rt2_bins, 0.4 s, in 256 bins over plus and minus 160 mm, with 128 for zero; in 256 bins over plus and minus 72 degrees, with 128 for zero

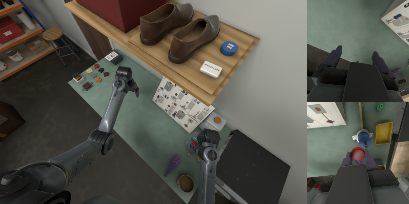R 407 -189 143, 0 0 -100, -30 -95 0, 40. L 553 325 208, 0 0 -100, 0 -100 0, 94. Base. Camera 217 23 934, 40 16 -90, 37 -93 0

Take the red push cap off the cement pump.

0 134 190 95 128 128 101 174 128 128 128 128 128 128 0 128 128 128
